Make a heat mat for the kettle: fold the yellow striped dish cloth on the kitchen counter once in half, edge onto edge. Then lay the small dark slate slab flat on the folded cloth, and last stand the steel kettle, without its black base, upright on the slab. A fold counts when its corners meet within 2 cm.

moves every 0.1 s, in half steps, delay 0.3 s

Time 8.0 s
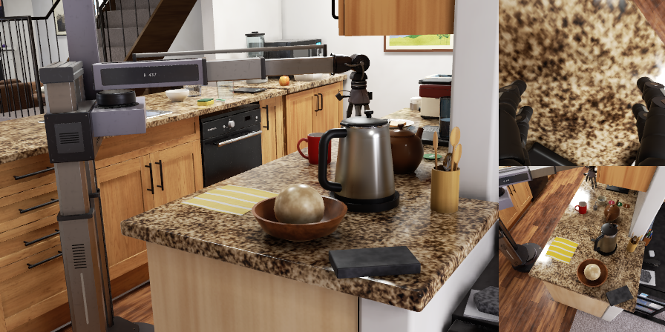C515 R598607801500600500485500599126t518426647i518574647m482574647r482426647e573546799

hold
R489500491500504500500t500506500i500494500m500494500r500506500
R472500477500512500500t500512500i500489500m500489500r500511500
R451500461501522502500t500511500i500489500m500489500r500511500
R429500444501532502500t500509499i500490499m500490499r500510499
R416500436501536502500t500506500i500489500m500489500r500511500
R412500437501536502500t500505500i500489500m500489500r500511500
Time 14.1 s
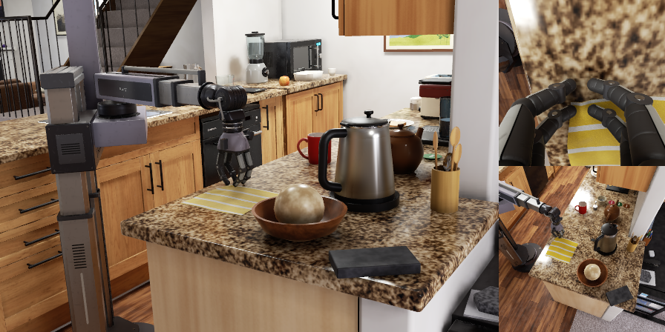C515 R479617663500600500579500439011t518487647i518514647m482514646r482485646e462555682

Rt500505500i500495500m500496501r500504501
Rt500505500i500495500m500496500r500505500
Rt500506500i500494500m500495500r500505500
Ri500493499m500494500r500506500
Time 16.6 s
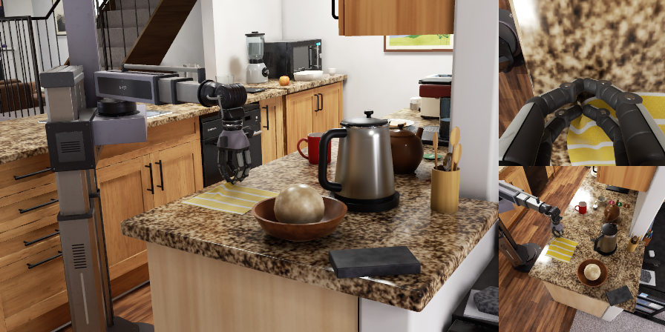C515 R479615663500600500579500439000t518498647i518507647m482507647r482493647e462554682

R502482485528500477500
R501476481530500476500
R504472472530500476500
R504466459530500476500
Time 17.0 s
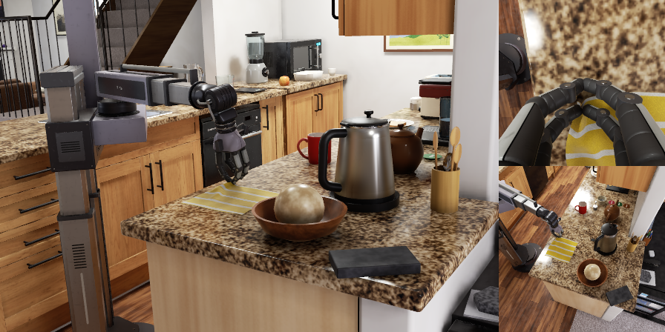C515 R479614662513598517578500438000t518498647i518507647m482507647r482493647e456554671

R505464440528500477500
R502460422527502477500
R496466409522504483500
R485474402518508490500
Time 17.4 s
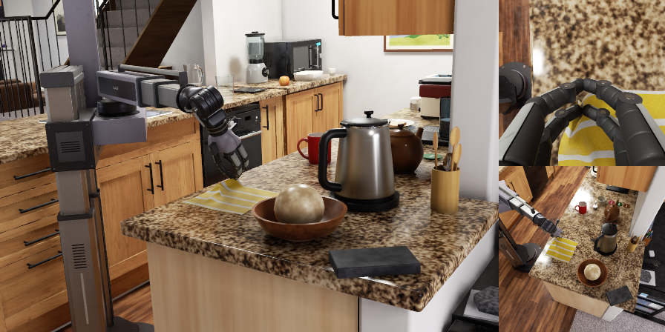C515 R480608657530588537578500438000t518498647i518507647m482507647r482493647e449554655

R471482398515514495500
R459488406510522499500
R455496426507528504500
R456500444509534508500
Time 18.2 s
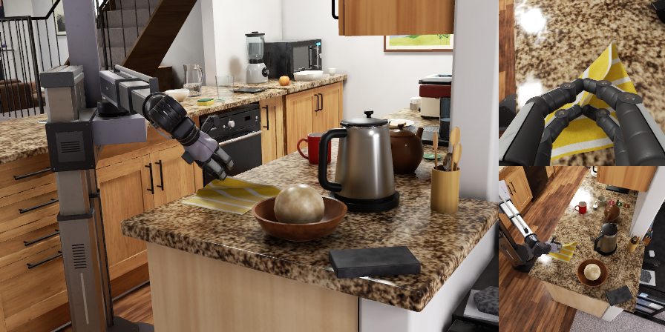C515 R471599622550573547562508422000t518498647i518507647m482507647r482493647e432554617

R483506493508534512500
R484508494508534512500
R482510497506534513500
R485512498506534513500
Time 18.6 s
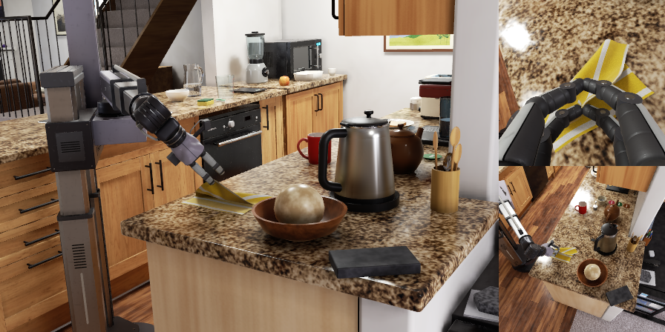C515 R466599617555575538539517410000t518498647i518507647m482507647r482494647e424554618

R485512500506534513500
R487512500508534512500
R488510502508534512500
R490510501510536512500
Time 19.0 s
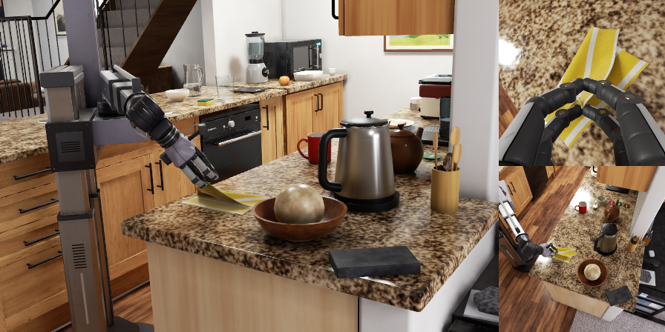C515 R462602616556578528513525404000t518498647i518507647m482507647r482494647e420554623

R492508502510536512500
R492508500510534512500
R490508501509534510500
R490508501511534509500
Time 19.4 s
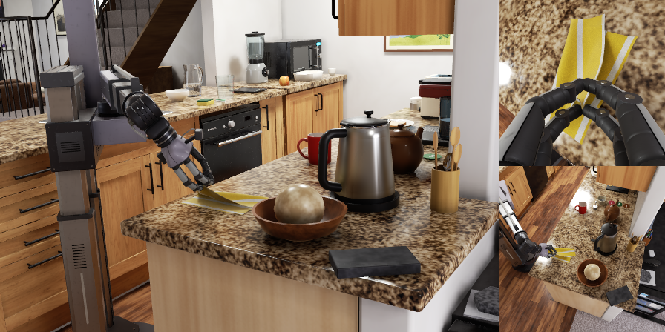C515 R460604616555582518486531406000t518498647i518507647m482507647r482494647e418554628

R492508502511536509500
R494508500511536509500
R492508500511534509500
R490506501511534507500
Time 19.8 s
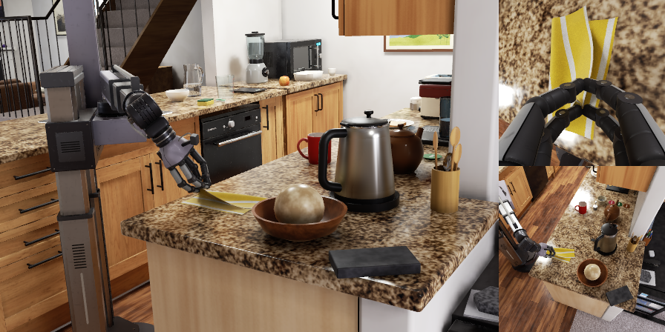C515 R457606616552585511461535415000t518498647i518507647m482507647r482494647e418554633

R490506501511536507500
R492508502511536509500
R492508500511534509500
R492506500511534507500
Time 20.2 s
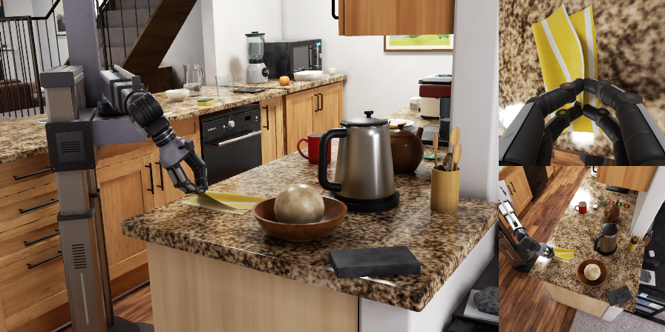C515 R456607616549587505438539431000t518498647i518507647m482507647r482494646e418554636

R490506503511536507500m500461470r500538471
R493506504511536507500
R492508502511534507500
R492506502512534507500t500503497i500490495m500493497r500506497
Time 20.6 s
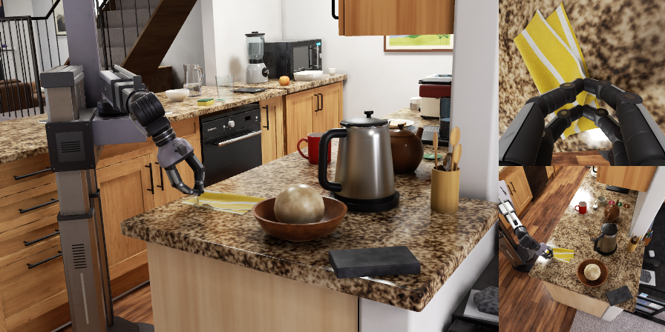C515 R454609616544590500421539453000t518498647i518507647m482505646r482496646e418554639

R490506503512536507500t500501497i500492496m500495498r500504498
R492506502511536507500t500503496i500490495m500492496r500506496
R492508502511536507500t500510494i500483491m500485492r500514492
R493506504511532507500t500504498i500494497m500495497r500505498
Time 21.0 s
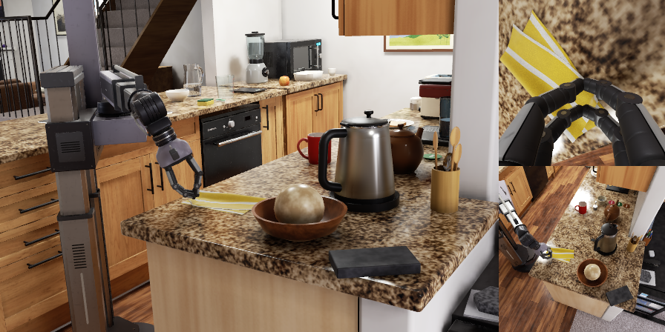C515 R452610616539592497410538479000t518497647i518507647m482506646r482496646e419554642

R495504504506520505500t500502499i500496498m500497498r500503499
hold
Ri500496498
R499500498500500500500m500496498r500503498
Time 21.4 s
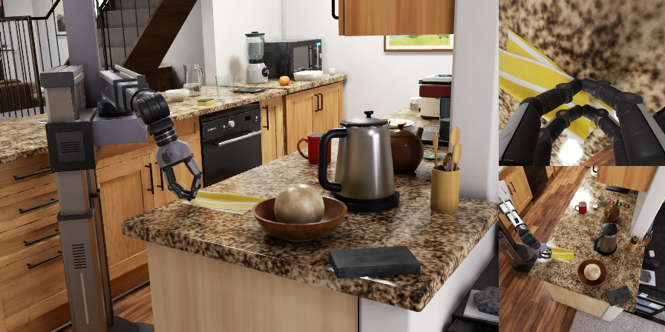C515 R450612617533594495406534505000t518494646i518506646m482506646r482494646e421554643

R500502500500502500500
R498502501502508501500
R497502503505514503500t500502498
R498500501505512503500r500503499
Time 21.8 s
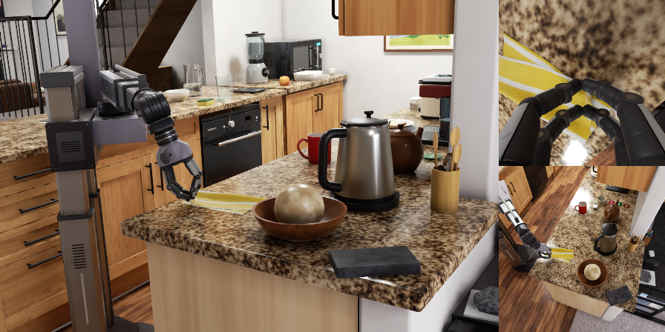C515 R450612617532594495406533509000t518494646i518506646m482507646r482494646e421553644

R500500500
R500500500
Rm500497499
hold
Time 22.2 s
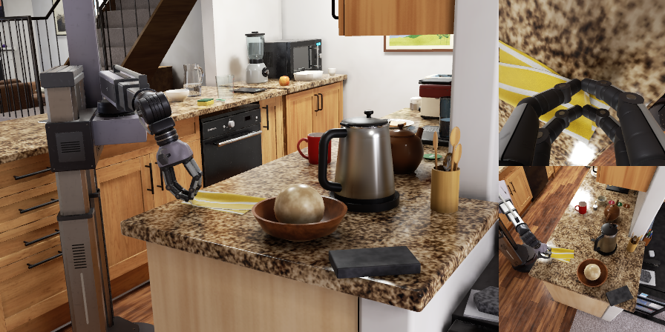C515 R449612617531595495406531517000t518493646i518506646m482507646r482494646e422554644

R493504506499500504500
R486506510500500508500
R484506517502500512500
R482506518504500513500i500497499
R486506517503500511500
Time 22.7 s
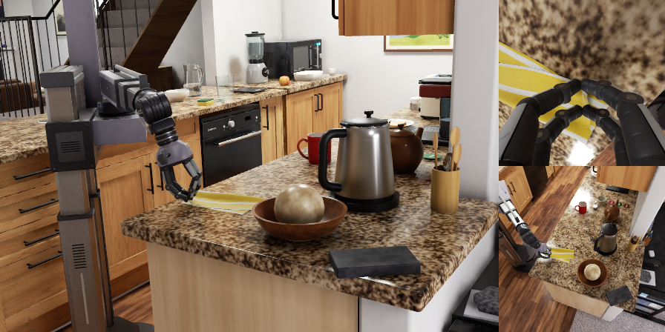C515 R448612618529596495406529517000t518493645i518506646m482507646r482494646e422554644

R489504512501500510500
hold
hold
R500500500
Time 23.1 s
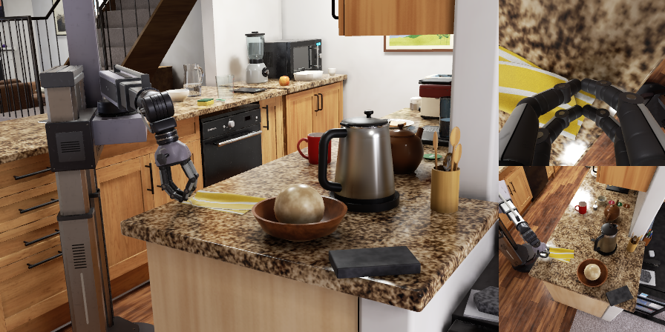C515 R445614621520598496404521517000t518493645i518506646m482507646r482494646e423553647

hold
R500500500501500498500
R499494498498498486500t500499499i500501499m500500499r500500499
R499488496495498476500t500495500i500505500m500504500r500496500
R499490498494498481500t500487501i500514501m500512501r500487501
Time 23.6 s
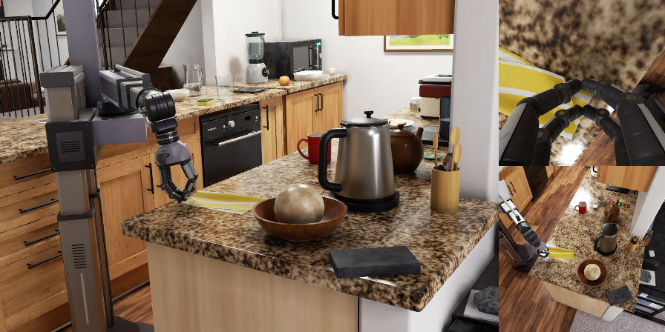C515 R444614622519598496403519517000t518493645i518506646m482507646r482494646e424553647

Rt500483501i500518501m500517501r500482501
Rt500485501i500516501m500516501r500484501
Rt500492500m500510500
Rt500498500i500504500m500504500r500496500
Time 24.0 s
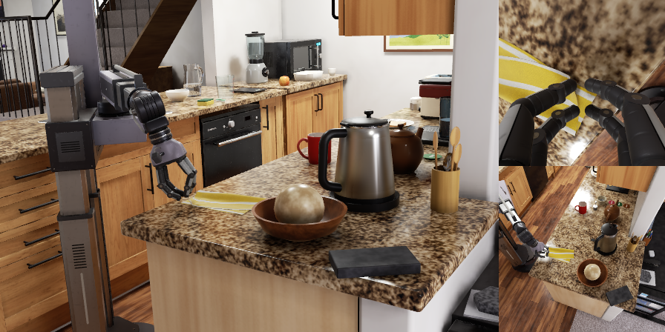C515 R444612621531595494406531515015t518484646i518514647m482514646r482486646e418554648

R503500497501498502500
R518506482501492510500
R532512467500486521500t500501500i500499500
R534514467502486529500m500499500r500501500
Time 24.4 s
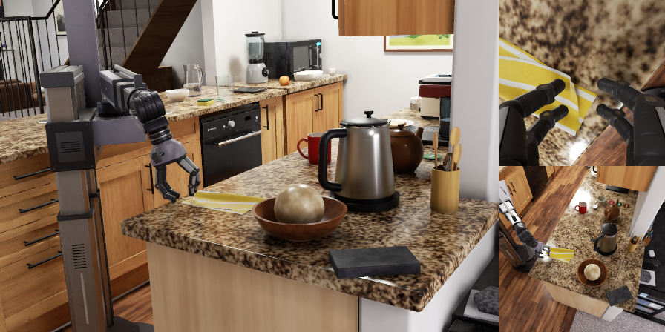C515 R445612621530595494406531515037t518473646i518526647m482526647r482474647e417554649

R527512477504490534500
R513506488505496532500t500501500
R507502496505498524500
R504500499502498514500
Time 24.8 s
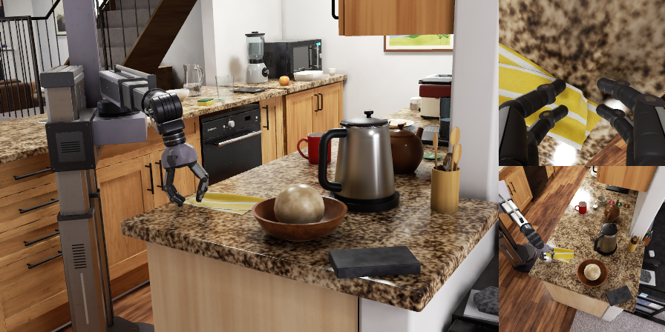C515 R450614616515599497401515507036t518474646i518526647m482526647r482474646e428554642

R502500499500500506500
hold
hold
R500502500
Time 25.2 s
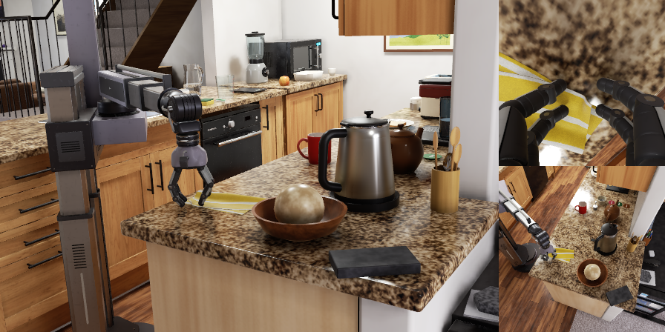C515 R451615615500600500400500505035t518475646i518526647m482525647r482475646e440553637

R500504500
R500506500
R500506500
hold
hold
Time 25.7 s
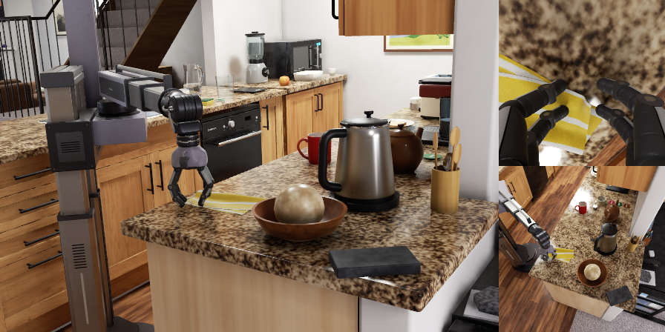C515 R451615615500600500400500506035t518475646i518526647m482525647r482475646e440554637

hold
Rt500503500i500495500m500496500r500504500
Rt500504500i500494500m500495500r500505500
Rt500504500i500494500m500495500
Rt500504500i500494500m500495500r500505500
Rt500504500i500494500m500495500r500505500
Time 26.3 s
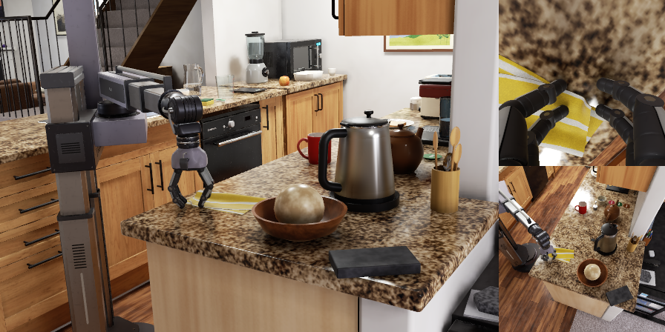C515 R451616615500600500400500506033t518476646i518525647m482525647r482475646e440555638

Rt500504500i500494499m500495499r500505500
Rt500504500i500494499m500495500r500505500
Rt500504500i500494500m500495500r500505500
Rt500504500m500496500r500505500
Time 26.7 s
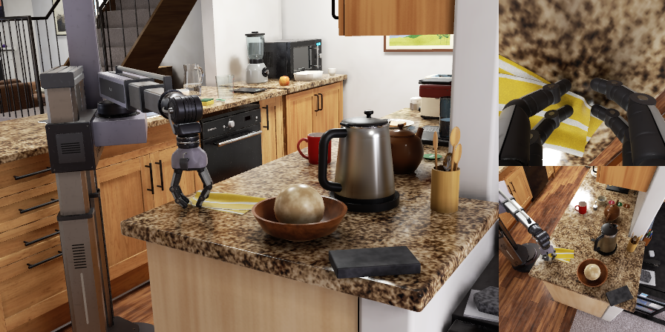C515 R451616615500600500400500506020t518481646i518517647m482518647r482482646e440555638

Rt500504500i500495500m500495500r500505500
Rt500504500i500495500m500495500r500505500
Rt500504500i500495500m500495500r500505500
Rt500504500i500495500m500495500r500505500
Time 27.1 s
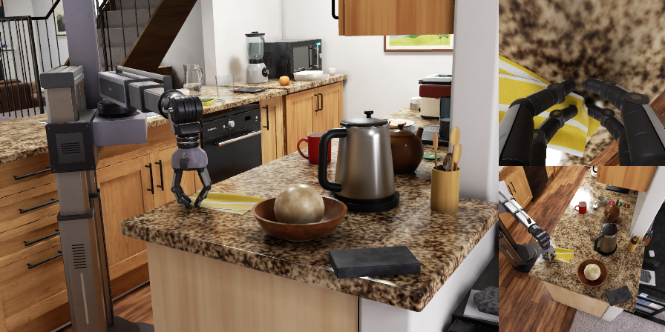C515 R451616615500600500400500506008t518486646i518511647m482513647r482487647e440555638

Rt500504501i500494500m500495500r500505500
Rt500504500m500494499r500506499
Rt500506500i500495499m500493499r500507499
Rt500507499m500492499r500505499
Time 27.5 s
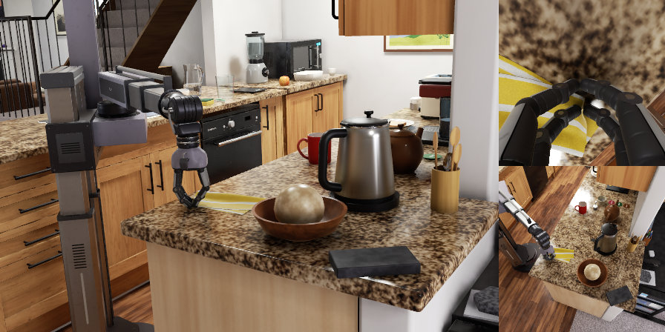C515 R451616615500600500400500506000t518491646i518505647m482508647r482492647e440555638

Rt500508499m500496498r500503498
Rt500509496i500487494m500487494r500513494
Rt500518490i500472484m500473485r500528485
Rt500527482i500460471m500460473r500540473
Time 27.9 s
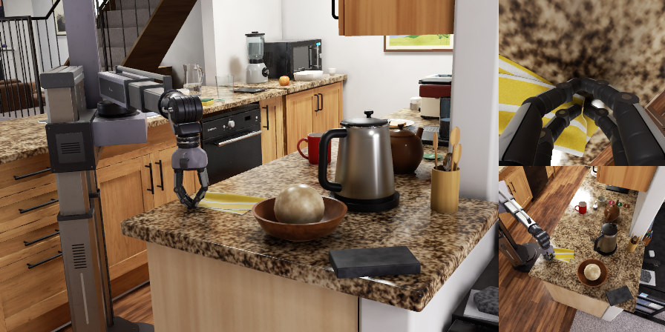C515 R451616615500600500400500506000t518494648i518506649m482507649r482492649e440555637

Rt500531478i500455464m500455465r500546466
Rt500530479
Rr500545466
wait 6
R500496500
R500490500
R500490500
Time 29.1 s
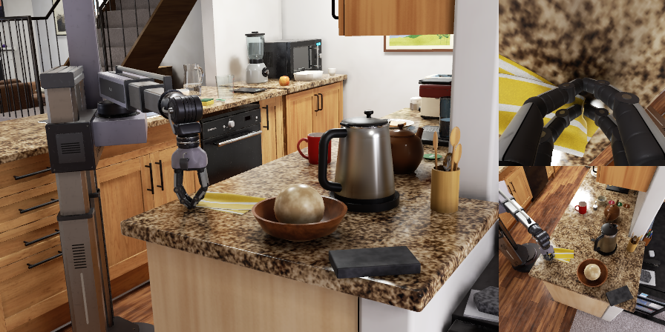C515 R451616615500600500400500506000t518497647i518506648m482507648r482493648e440555637

hold
hold
hold
hold
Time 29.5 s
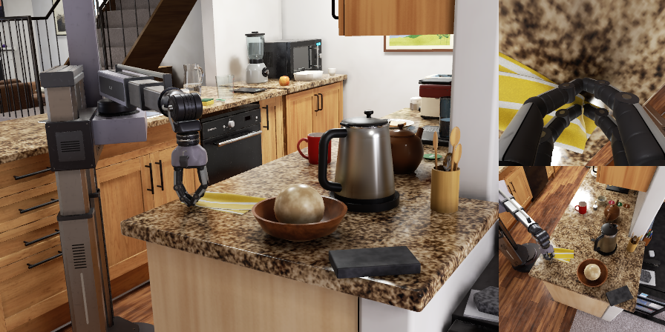C515 R451614615500600500400500506000t518497647i518506648m482507648r482493648e440553638

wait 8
R498500501500500494500
R496500501498500486500
R491498505496502478500
R488494510496506472500
R483492513496508474500
R477490515497510478500
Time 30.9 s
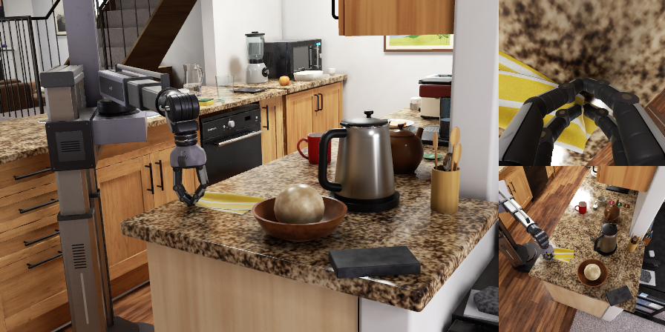C515 R451615615505600499400505506000t518497647i518506648m482507648r482493648e437553638

R482492516500510485500
R483494513502510491500
R489498512503508495500
R490500509501506496500
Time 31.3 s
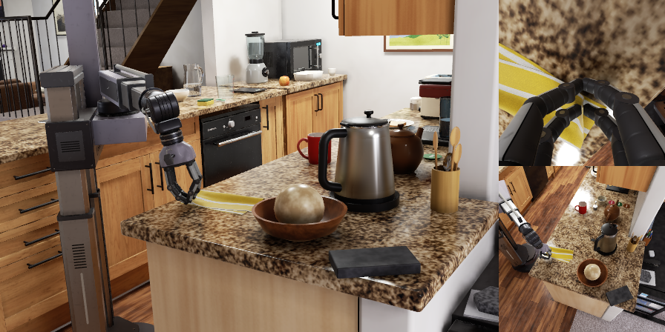C515 R448613617522597496403523511000t518497647i518506648m482507648r482493648e425553643

hold
hold
hold
hold
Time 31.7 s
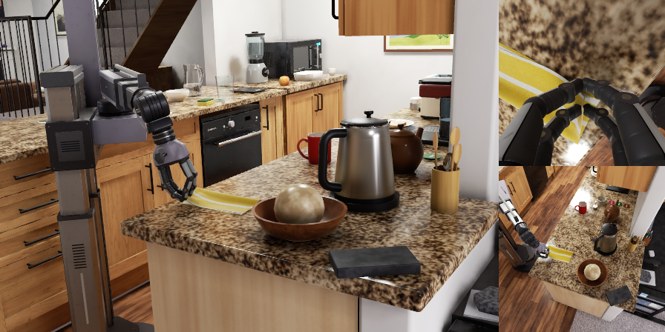C515 R445612620527596495405528517000t518497647i518506648m482507648r482493648e420553646

hold
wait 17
R500502500502500506500
R498506501502500514500
R498508499503500518500
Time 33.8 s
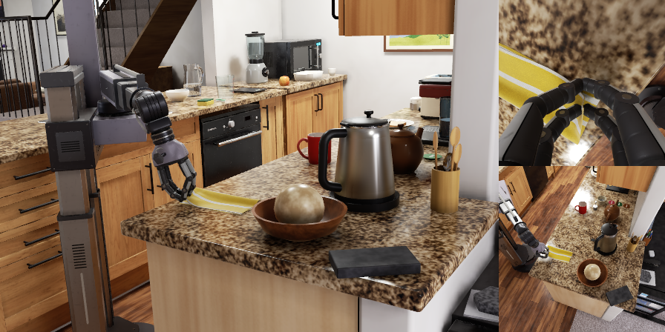C515 R445612620527596495405528517000t518497647i518506648m482507648r482493648e420553646

R499508498504500520500
R500506500503500518500
R500504500502500512500
R498502501502500506500
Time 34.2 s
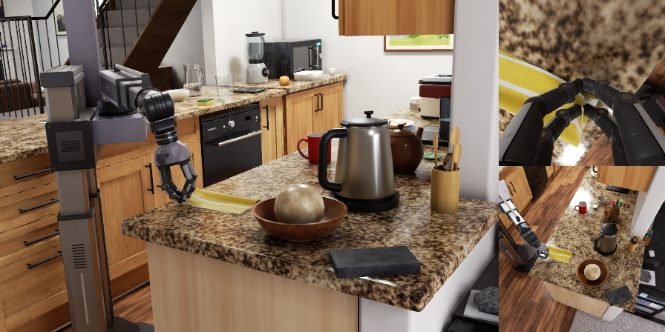C515 R444614620518598497403518517000t518497647i518506648m482507648r482493648e423553645

hold
hold
hold
hold
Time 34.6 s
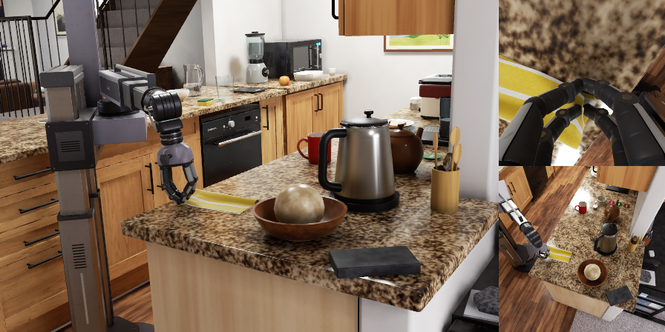C515 R444614620510599498402511518000t518497647i518506648m482507648r482493648e428553644

hold
hold
R500500500
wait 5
Rt500527481i500457467m500457468r500543468
Rt500514490i500473482m500473483r500527483
Rt500494498i500500495m500499495r500501495
Rt500485500i500514498m500513498r500488498
Rt500486501i500515500m500514499r500486499
Rm500514501r500486501
Rm500505501r500494501
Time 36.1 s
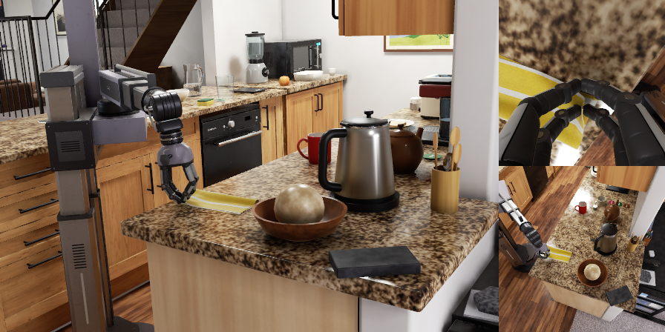C515 R444614620511599498402511518000t518492645i518506646m482508646r482492646e428553644

Rr500499501
hold
Rm500499500
Rr500501500
hold
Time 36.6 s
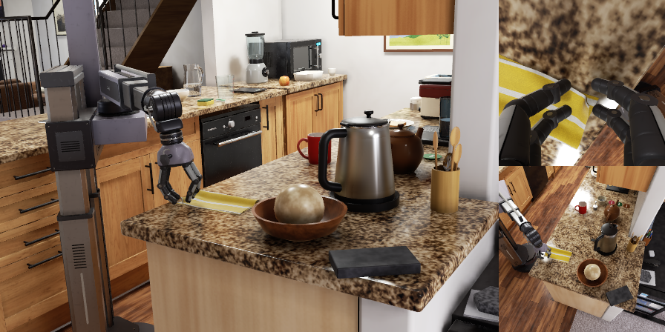C515 R444614620511599498402511518024t518480647i518519647m482521647r482479647e428553644

hold
hold
R500504500
R500506500
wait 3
R492502500501500504500
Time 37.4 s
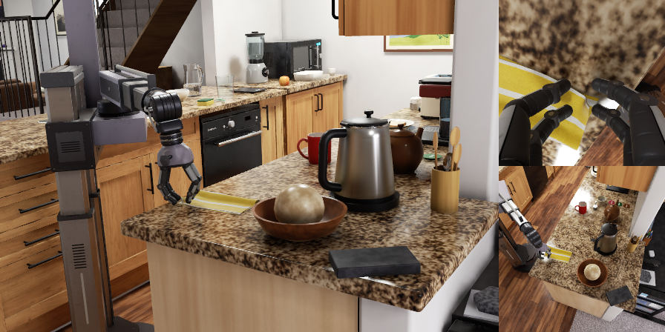C515 R444615620511599498402511518024t518480647i518519647m482520647r482480647e428554644

R482502501500500508500
R473502502501500510500
R469500501502500512500
R473500500503500511500
R482500501502500508500
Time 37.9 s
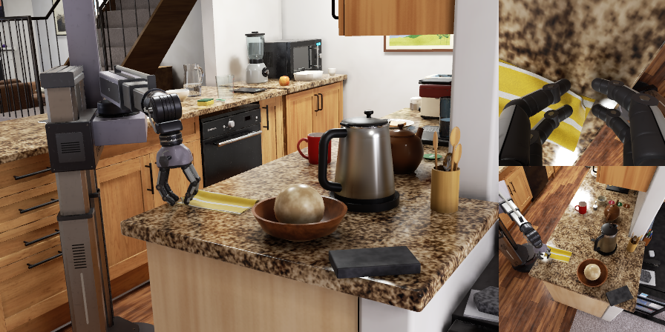C515 R442615620508600499402508518024t518480647i518519647m482520647r482480647e428554644

hold
hold
hold
hold
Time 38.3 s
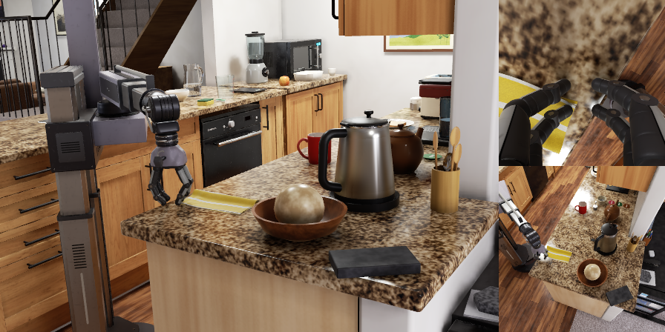C515 R437615620501600500402501518024t518480647i518519647m482520647r482480647e427554643

R500502500
R500506500
hold
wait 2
R500498500
